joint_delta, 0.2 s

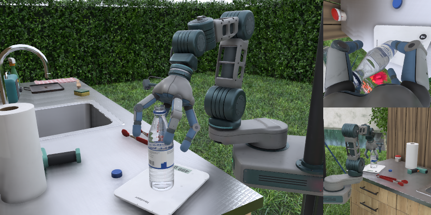R joints -25 -41 -21 127 -5 42 -138, 342 409 148, 17 51 -84, -86 -35 -38, 105, tips 0 -62 157, 61 0 158, 0 62 158, -61 0 157. Torso joints 553. Camera 160 1008 404, 28 -92 -27, -96 -28 -3

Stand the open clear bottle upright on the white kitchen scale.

R502498491499499510501501t500500500i500500500m500500500r500500500
